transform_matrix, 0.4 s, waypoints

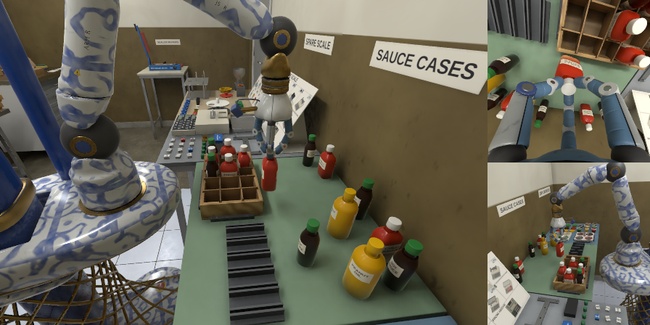R 455 -136 191, 1 0 -100, 60 80 0, 18, tips 0 -17 146, 14 9 146, -15 8 146. Base. Camera 180 -561 465, 36 77 -53, 91 -42 0
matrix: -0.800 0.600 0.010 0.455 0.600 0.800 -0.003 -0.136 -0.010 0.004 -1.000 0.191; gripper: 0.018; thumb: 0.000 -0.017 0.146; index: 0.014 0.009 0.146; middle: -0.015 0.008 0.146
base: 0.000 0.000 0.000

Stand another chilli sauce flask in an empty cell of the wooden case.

matrix: -0.857 0.515 -0.002 0.323 0.515 0.857 0.005 -0.045 0.005 0.003 -1.000 0.226; gripper: 0.004; thumb: 0.000 -0.006 0.140; index: -0.001 0.000 0.137; middle: 0.001 -0.001 0.137
